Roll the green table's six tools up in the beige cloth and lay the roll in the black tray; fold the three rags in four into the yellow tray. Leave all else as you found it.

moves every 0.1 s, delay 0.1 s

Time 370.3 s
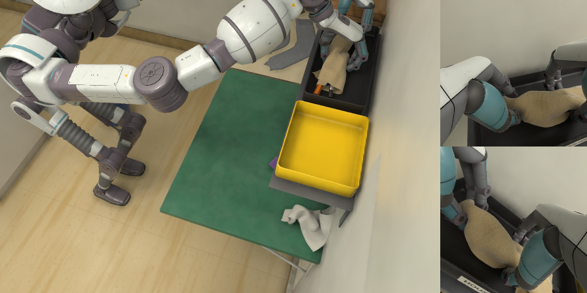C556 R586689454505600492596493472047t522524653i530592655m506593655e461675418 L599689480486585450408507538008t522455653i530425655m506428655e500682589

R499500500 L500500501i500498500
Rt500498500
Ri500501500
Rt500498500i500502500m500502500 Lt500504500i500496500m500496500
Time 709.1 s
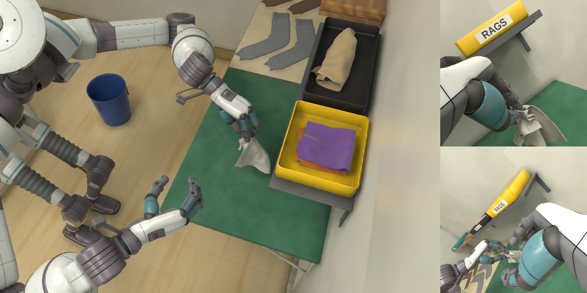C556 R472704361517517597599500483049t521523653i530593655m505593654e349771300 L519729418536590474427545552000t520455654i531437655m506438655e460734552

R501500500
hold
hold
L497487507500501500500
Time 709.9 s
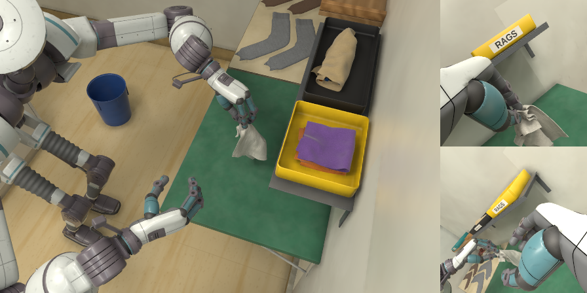C556 R472704361517517597599500483049t521523653i530593655m505593654e349771300 L517717424536589473429546554000t520455654i531437655m506438655e458729557

L495467513500503500500
L495465512500503500500
L495464512500503500500
L495462512
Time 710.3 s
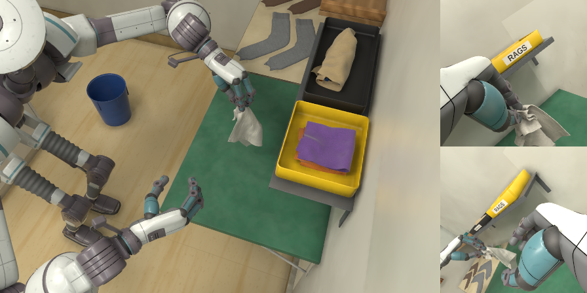C556 R472704361517517597599500483049t521523653i530593655m505593654e349771300 L514703429535589471431546557000t520455654i531437655m506438655e458721560

L495462511500502500500
L496461510500503500500e501482503
L496461510500503500500e501480502
L496462510499502500500e501482501
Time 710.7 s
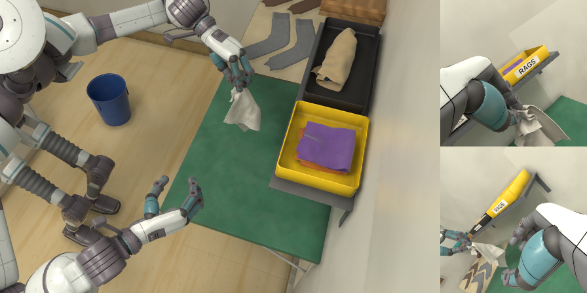C556 R472704361517517597599500483049t521523653i530593655m505593654e349771300 L513687433534589470434546559000t520455654i531437655m506438655e458714561

L497464508499502500500
L498466507500503500500
L498467506
L498469506500502499500
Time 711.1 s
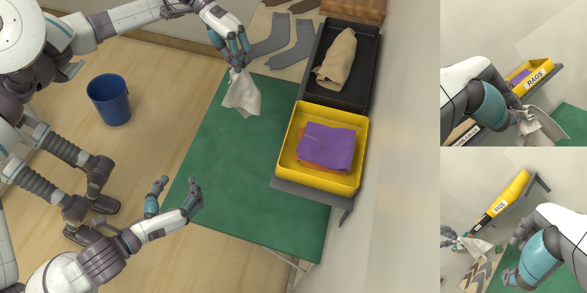C556 R472704361517517597599500483049t521523653i530593655m505593654e349771300 L511672437533589468435546561000t520455654i531437655m506438655e460707559

L498470506499502499500
L499469506499502499500
L499468505499502499500e502483496
L499468504499502499500e502484496
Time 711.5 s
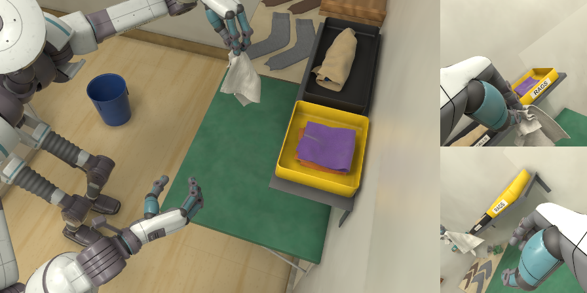C556 R472704361517517597599500483049t521523653i530593655m505593654e349771300 L511659439534588466438548562000t520455654i531437655m506438655e461702557

L498470504499502499500
L499472505499502499500
L499474504
L500478504500501499500
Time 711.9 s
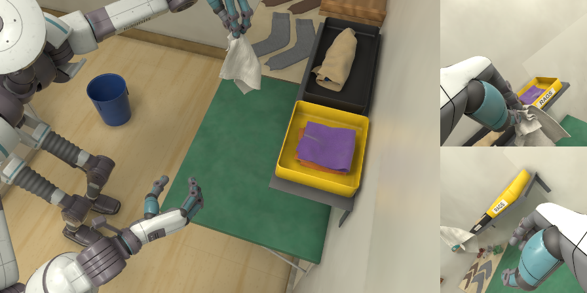C556 R472704361517517597599500483049t521523653i530593655m505593654e349771300 L511647441534587464440549563000t520455654i531437655m506438655e462696554

L499481502500501499500
L499487502
L500491501499501500500
hold
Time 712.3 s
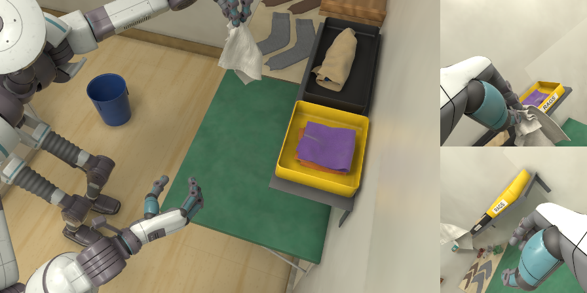C556 R472704361517517597599500483049t521523653i530593655m505593654e349771300 L510641441534587463441550564000t520455654i531437655m506438655e463693552

hold
L500500500
hold
hold
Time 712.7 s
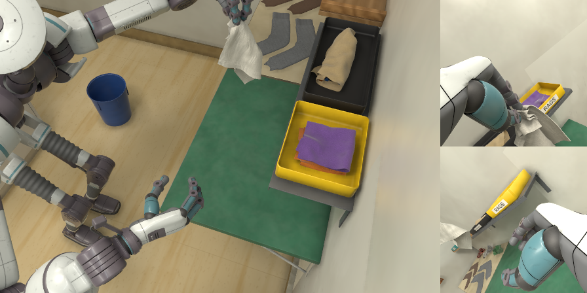C556 R472704361517517597599500483049t521523653i530593655m505593654e349771300 L510641441533587463441550564000t520455654i531437655m506438655e463693552

hold
hold
hold
hold
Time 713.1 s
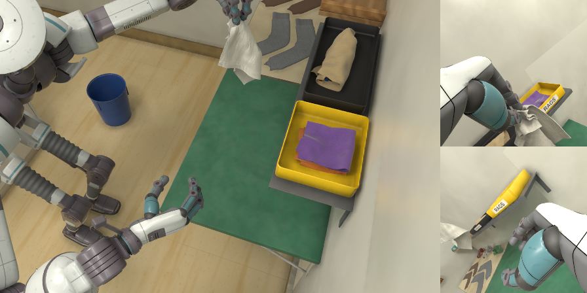C556 R472704361517517597599500483049t521523653i530593655m505593654e349771300 L510641441533587463441550564000t520455654i531437655m506438655e463693552

hold
hold
hold
hold
R501497504500501500500 L499501499500499500500
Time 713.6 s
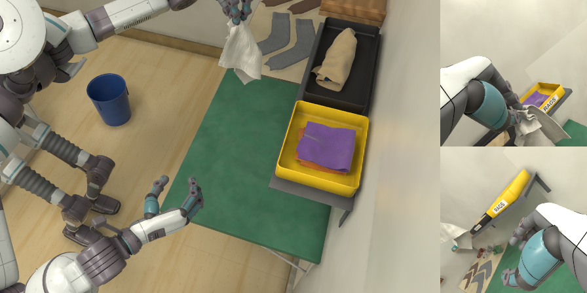C556 R472704361517517597599500483049t521523653i530593655m505593654e349771300 L510641441533587463441550564000t520455654i531437655m506438655e463693552

R502495507500503501500i500499500 L498502497500497500500
R504493510500504501500t500501500 L498503496500496500500
R504492511500505500500m500499500 L498503496500495500500
R505491513501505500500t501503500i500498500 L498503495500494499500
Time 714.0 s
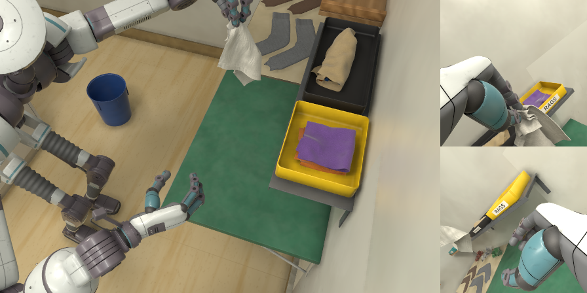C556 R473702365521517596598501478048t521524653i530592655m505593654e351769299 L510642440535587465438550561000t520455654i531437655m506438655e463693552

R505490514501505501500t500501500i500499500 L497504494500494500500
R506489515501506501500t500502500i500498500 L497504494500494500500
R506489516500506501500t500501500i500499500m500499500 L497504494500494500500
R506489517500506501500t500502500i500498500 L496504494500493500500
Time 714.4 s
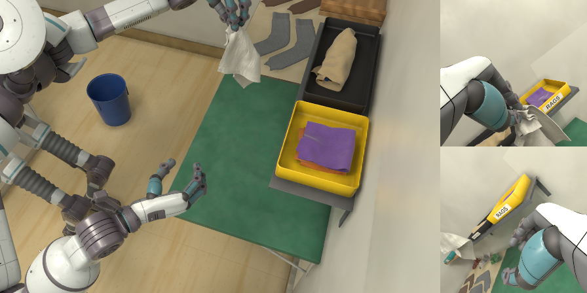C556 R476697371529517594596502471045t521526653i530590655m505592654e354767298 L509644438538587468433550555000t520455654i531437655m506438655e463692550

R506488517500507501500t500500501i499500500 L496505494500493500500
R507488517501507500500t500501500i500499500 L497505493501493500500
R507488518501507500500m500498500 L497505493501492500500e502492495
R507488519500507501500 L497505493500492500500
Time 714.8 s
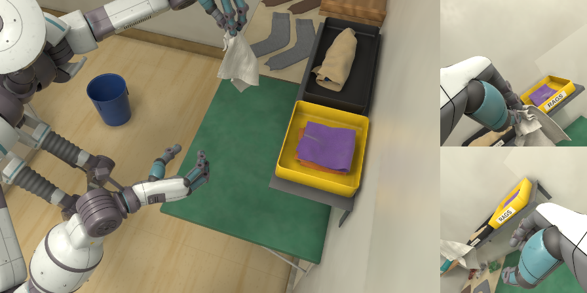C556 R479692378537516591592503462043t522527653i530589655m505591654e361765300 L507646435541587473427550548000t520455654i531437655m506438655e464689548

R507487519500508501500 L496505493500493500500
R508487519500508501500 L497505493500493500500
R508487519501507501500t500501500i500499500m500499500 L497505493500493499500
R507487518501507501500t500502500i500498500 L497505494500493500500
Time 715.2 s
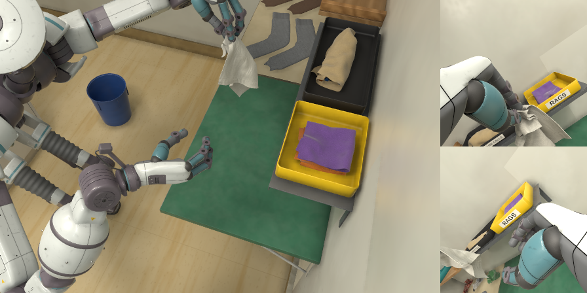C556 R483687385547517587588505452041t522527653i530589655m505589654e372763304 L506648433544587477423550540000t520455654i531437655m506438655e465687545

R507487519501507501500t500501500i500499500 L497505494500493500500
R507487519500507501500t500501500i500498500 L497504494500493500500
R507487518500507501500t500505499i500496499m500498499 L498504494501494500500
R506489517500507501500t499500500i500499500m501500500 L498503495501495500500
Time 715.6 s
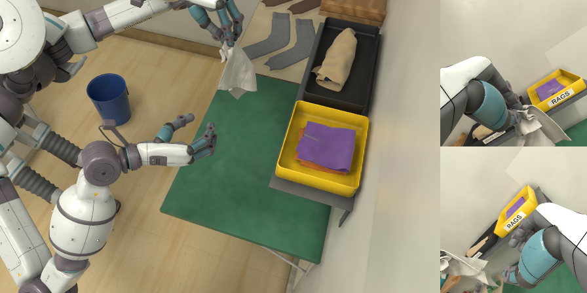C556 R486682393555517582582507443038t522529653i530586654m505588654e384760309 L505650430546587481420550532000t520455654i531437655m506438655e467685541

R506489517501506501500t500503500i500498500m500499500 L498503495500495500500
R506489516500506501500t500499501i500502501 L498503496500495500500
R506490514500506501500t500501500i500499500e522488511 L498503496500496500500
R505491514500505501500t500505499i500496499m500498500e520489510
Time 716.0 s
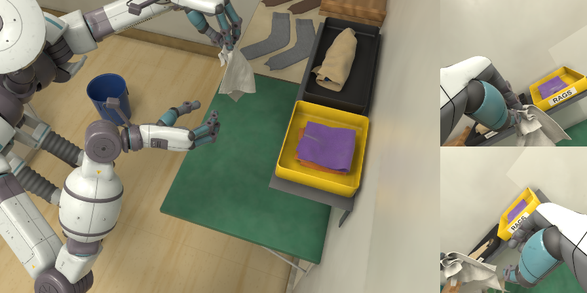C556 R489677399562517577577508436036t521530653i530586655m506587654e394756315 L504651429547587485418550527000t520455654i531437655m506438655e468684538

R505492513501505500500t500501500i500499500m500499500e518490511
R505493512500504500500t500501500i500499500m501500500e516492510
R504493509500504500500t500498501i500502501m500499501
R502496505m500499500
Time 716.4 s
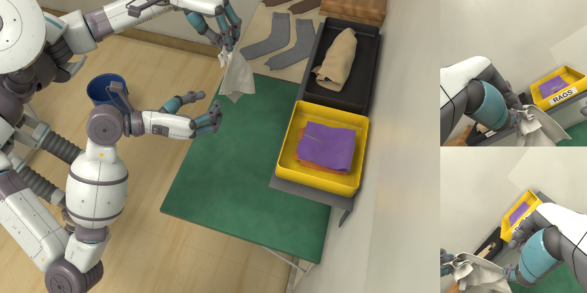C556 R491674404566517573573508432033t521532653i530584655m506586654e401753319 L504651429547587485417550526000t520455654i531437655m506438655e468684537

Ri500501500
hold
hold
hold
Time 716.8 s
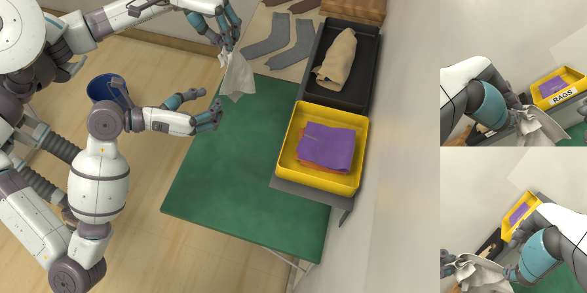C556 R491674404567517572572509431033t521531654i530585655m506585654e401752319 L504651428548587485417550527000t520455654i531437655m506438655e468684537

hold
hold
hold
hold
hold
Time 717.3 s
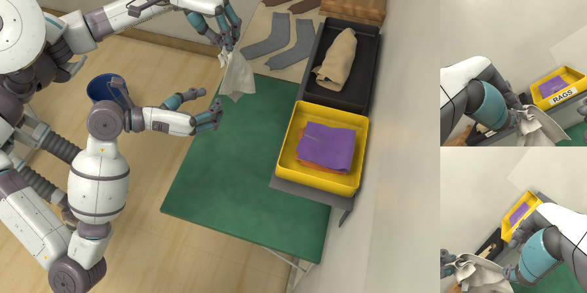C556 R491674404567517572572509431033t521531654i530585655m506585654e401752319 L504651429547587485417550527000t520455654i531437655m506438655e468684537

hold
hold
hold
hold
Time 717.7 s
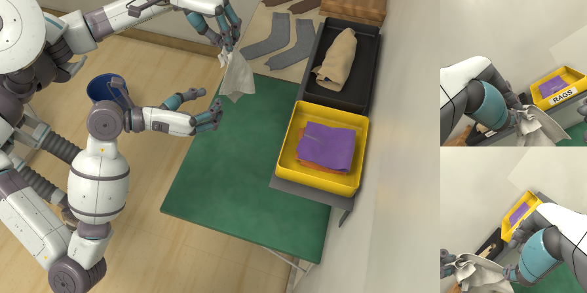C556 R491674404567517572572509431033t521531654i530585655m506585654e401752319 L504651429547587485417550527000t520455654i531437655m506438655e468684537

hold
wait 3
R501501502
R502501503
R504501505
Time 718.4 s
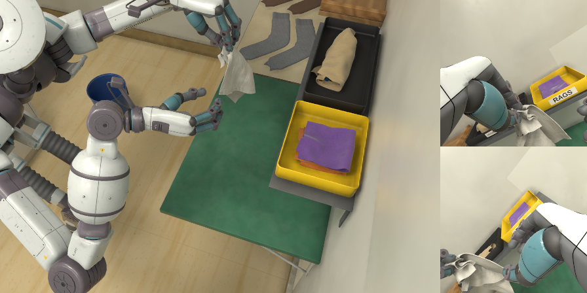C556 R492674404567517572572509431033t521531654i530585655m506585654e402753320 L504651429547587485417550527000t520455654i531437655m506438655e468684537

R506501506
R508502509
R509502510
R509502511
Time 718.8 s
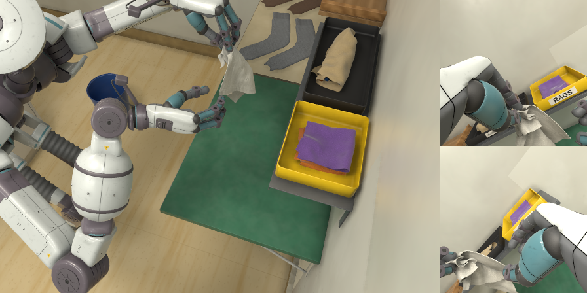C556 R494675407567517572572508431033t521531654i530585655m506585654e404753323 L504651429548587485417550527000t520455654i531437655m506438655e468684537

R509502511
R510502511
R510503511e507497507
R510503512
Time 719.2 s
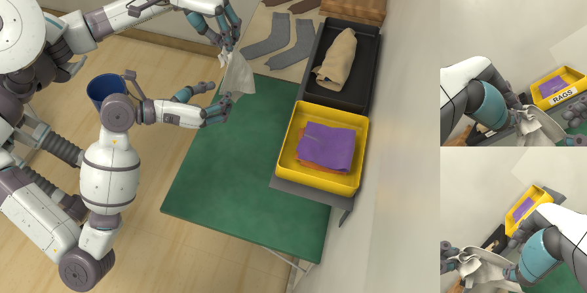C556 R498675412567517572572508431033t521531654i530585655m506585654e408753327 L504651429547587485417550527000t520455654i531437655m506438655e468684537

R509502511
R508502509
R506501507
R504501505
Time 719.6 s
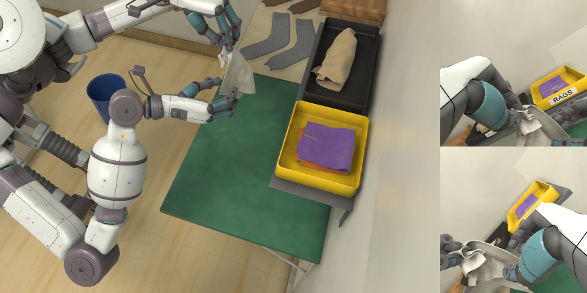C556 R502676416567517572572508431033t521531654i530585655m506585654e410752330 L504651429547587485417550527000t520455654i531437655m506438655e468684537

R503500503
hold
hold
R500500500t500503500i500498500m500499500
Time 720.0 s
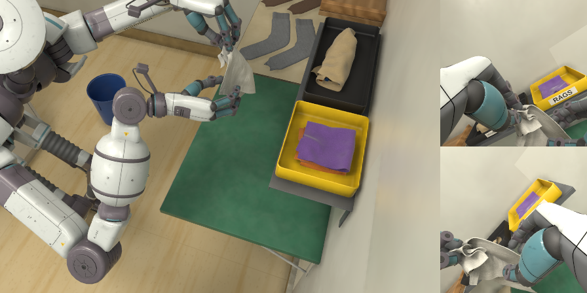C556 R503676417567517572572508431033t521531654i530585655m506585654e411752331 L504651429547587485417550527000t520455654i531437655m506438655e468684537

Rt500506500i500495500m500496500
hold
Rt500505500i500495500m500496500
Rt500505500i500495500m500496500
Rt500505500i500495500m500496500
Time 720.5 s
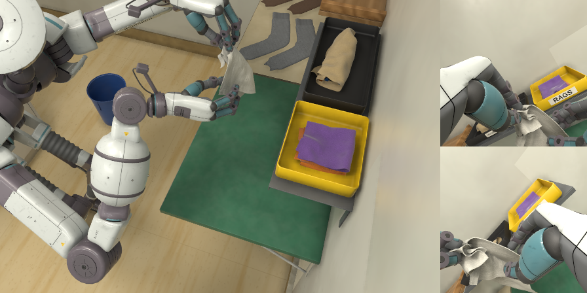C556 R503676417567517572572508431022t522537654i530579655m506581654e411753331 L504651429547587485417550527000t520455654i531437655m506438655e468684537

Rt500505500i500495500m500496500
Rt500505500i500495500m500496500
Rt500505500i500495500m500496500
Rt500505500i500494500m500496500
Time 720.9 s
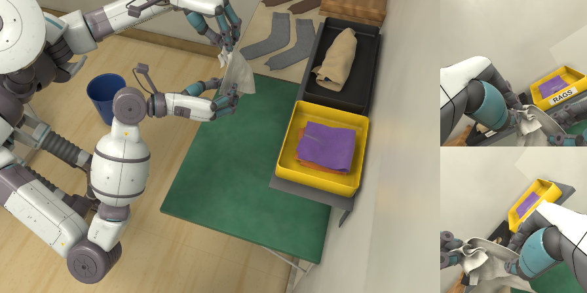C556 R503676417567517572572508431011t522543654i530573655m506576654e411753331 L504651429547587485417550527000t520455654i531437655m506438655e468684537

Rt500505500i500494500m500495500
Rt500505500i500494500
Rt499505499m500495500
Rt499506499i500494499m500495500
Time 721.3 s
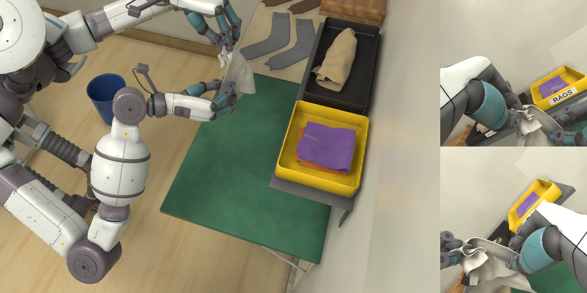C556 R503676417567517572572508431000t522548654i530567655m506571654e411753331 L504651429547587485417550527000t520455654i531437655m506438655e468684537

Rt500507499i500493498m500495500
Rm500495500
Rt501502499i499497499m500495500
Rm500495500
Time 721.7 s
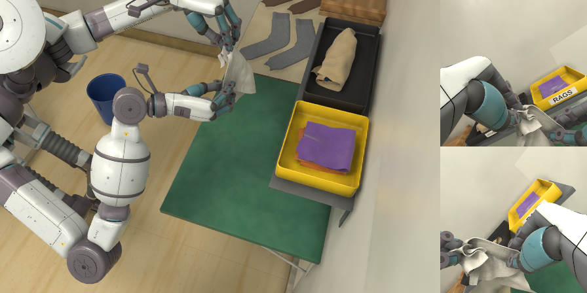C556 R503676417567517572572508431000t521550654i531566656m506565655e411753331 L504651429547587485417550527000t520455654i531437655m506438655e468684537

Rt501509497i499493498m500499499
Rt503519494i499487495m500497497
Rt504528490i499482493m501495496
Rt504530488i499480491m501493496
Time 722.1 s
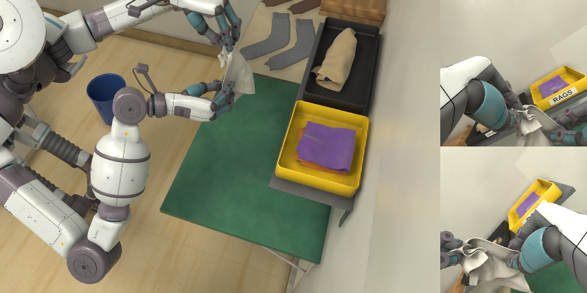C556 R503676417567517572572508431000t520550654i530566656m506563654e411753331 L504651429547587485417550527000t520455654i531437655m506438655e468684537

hold
hold
hold
Ri496482492
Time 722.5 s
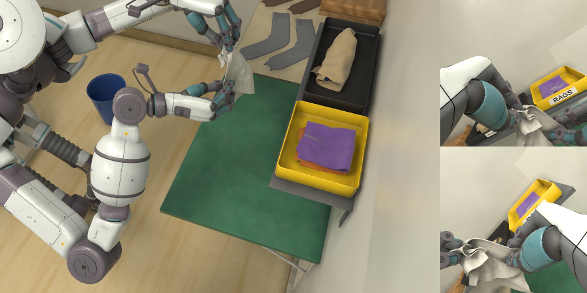C556 R503676417567517572572508431000t521551654i533564655m506563654e411753331 L504651429547587485417550527000t520455654i531437655m506438655e468684537

hold
hold
hold
Ri499481492
